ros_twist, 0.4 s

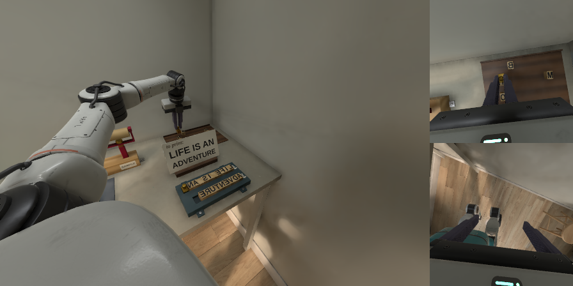R 272 -182 226, 0 0 -100, 0 -100 0, 128. L 482 704 92, 7 29 -95, 97 -24 0, 13. Base. Head 45 34. Camera 132 63 450, 58 59 -56, 71 -70 0

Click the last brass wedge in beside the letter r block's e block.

right_twist: {linear: {x: 0.000, y: 0.000, z: 0.000}, angular: {x: 0.00, y: 0.00, z: 0.00}}
right_gripper: {position: 0.128}
left_twist: {linear: {x: 0.000, y: 0.000, z: 0.000}, angular: {x: 0.00, y: 0.00, z: 0.00}}
left_gripper: {position: 0.000}
cmd_vel: {linear: {x: -0.142, y: 0.000}, angular: {z: -0.003}}
head: {pan: 0.00, tilt: 0.00}
